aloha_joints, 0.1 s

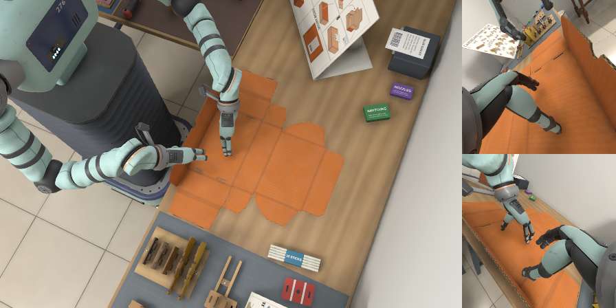R joints 16 16 -17 115 57 -90 45, 438 -84 111, -8 34 -94, 94 33 4, 54, tips 12 6 104, 18 73 105, 4 73 105. L joints 39 21 -40 80 72 -65 -10, 494 24 28, 3 -4 -100, -41 91 -4, 81, tips 13 10 103, 18 -88 105, 5 -85 106. Torso joints 264. Base. Camera 808 -355 1212, -23 27 -94, 90 43 -9
[0.681, 0.374, -0.698, 1.404, 1.249, -1.143, -0.172, 1.00, 0.013, 0.010, 0.103, 0.018, -0.088, 0.105, 0.005, -0.085, 0.106, 0.281, 0.280, -0.295, 2.013, 0.988, -1.572, 0.786, 0.67, 0.012, 0.006, 0.104, 0.018, 0.073, 0.105, 0.004, 0.073, 0.105, 0.264, 0.000, 0.000, 0.000]

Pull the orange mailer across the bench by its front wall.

[0.618, 0.334, -0.677, 1.483, 1.036, -1.126, 0.044, 1.00, 0.013, 0.010, 0.104, 0.018, -0.089, 0.104, 0.004, -0.090, 0.105, 0.334, 0.287, -0.220, 1.927, 1.112, -1.623, 0.876, 0.67, 0.012, 0.005, 0.104, 0.018, 0.073, 0.105, 0.004, 0.073, 0.105, 0.264, 0.000, 0.000, 0.000]
